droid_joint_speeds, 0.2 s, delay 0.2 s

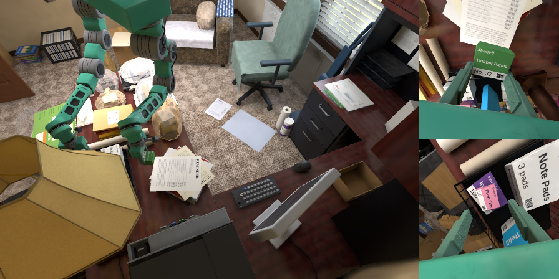R joints -36 18 33 40 144 112 126, 466 103 195, 0 0 -100, -81 59 0, 74. L joints 31 -48 57 101 55 -141 -23, 264 392 277, 0 0 -100, 73 69 0, 58. Torso joints 553. Base. Camera 446 997 1240, -41 -38 -83, -69 72 1

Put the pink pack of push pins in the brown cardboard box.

[0.02, 0.14, -0.29, -0.12, 0.18, -0.37, 0.12, 0.29, 0.00, 0.00, 0.00, 0.00, 0.00, 0.00, 0.00, 0.53, 0.000, 0.000, 0.000, 0.00]
